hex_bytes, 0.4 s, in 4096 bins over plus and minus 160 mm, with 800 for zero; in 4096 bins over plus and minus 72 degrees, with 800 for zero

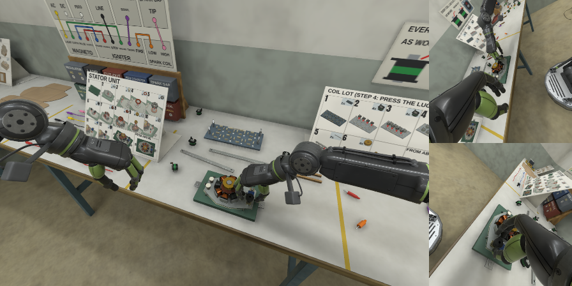R 110 515 333, 0 100 1, -94 0 33, 31, tips 15 23 124, 24 70 125, 6 70 125, -10 40 66, -22 39 59. L -218 377 277, -1 100 -1, -96 -1 -27, 24, tips 15 -27 124, 24 -66 125, 6 -66 126, -10 -41 66, -21 -39 60. Base. Head 6 41. Camera 1382, 0 66 75, 100 0 0

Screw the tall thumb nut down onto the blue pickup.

80F7F48088007FE3D0ABB800800800800800800800800800800800800800800800800800800800800800C06800800800800800800800800800800800800800800800800800800800800
